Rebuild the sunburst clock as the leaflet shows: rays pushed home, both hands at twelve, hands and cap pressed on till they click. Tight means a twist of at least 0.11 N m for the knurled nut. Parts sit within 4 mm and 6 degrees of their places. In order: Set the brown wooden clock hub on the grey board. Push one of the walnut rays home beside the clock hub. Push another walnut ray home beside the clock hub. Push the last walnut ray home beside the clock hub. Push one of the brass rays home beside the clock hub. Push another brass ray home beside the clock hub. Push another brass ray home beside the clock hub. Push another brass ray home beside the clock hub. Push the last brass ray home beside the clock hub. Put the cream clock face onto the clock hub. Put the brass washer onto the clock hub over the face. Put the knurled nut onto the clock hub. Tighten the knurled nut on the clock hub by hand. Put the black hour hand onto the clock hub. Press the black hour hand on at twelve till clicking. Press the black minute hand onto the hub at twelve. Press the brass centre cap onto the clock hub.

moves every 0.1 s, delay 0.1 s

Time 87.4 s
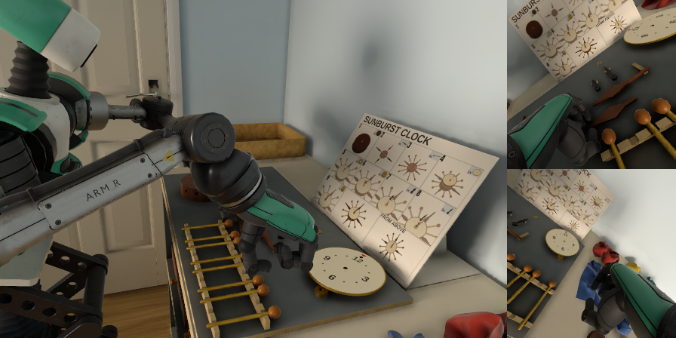C520 R511574352500600500595500530008t518531606i518563608m506544574r490540566l479539559e423549295 L496614454503600491404501471006t518468606i518437607m507456575r490460566l479461560e428559526

hold
Lt500496501i501504501
hold
Li501505500
Lt500497500i500505500
Li500505500
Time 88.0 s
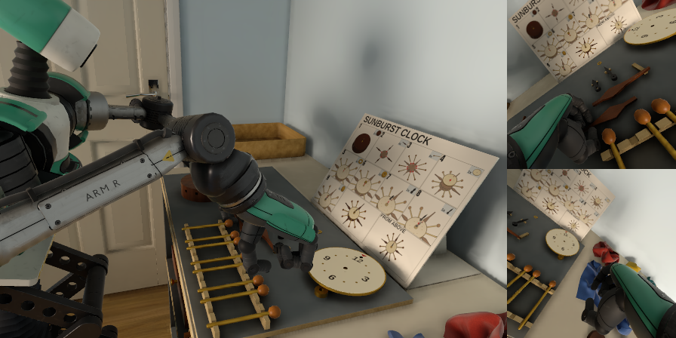C520 R511574352500600500595500530008t518531606i518563608m506544574r490540566l479539559e423549295 L496614453503600491404501471001t517465606i519442608m507456575r490460566l479461560e428559526

Lt500499500i500505500
Lt500503500i500505500
L499503500i501505500
Lt500501500i500501500
